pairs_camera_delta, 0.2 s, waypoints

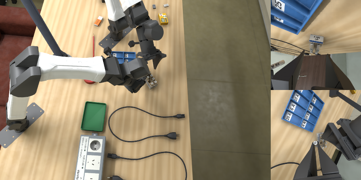R -22 -75 962, 32 0 95, 66 -72 -22, 9. L 59 -93 1034, 24 89 39, 89 -36 27, 58. Camera 942, 9 -43 -90

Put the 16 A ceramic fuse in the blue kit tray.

R: position x=-6 y=-19 z=+17 rotation rx=-6.4 ry=+1.4 rz=-8.9 grip=-4 | L: position x=+15 y=-17 z=-12 rotation rx=+0.3 ry=-0.9 rz=-1.9 grip=+6
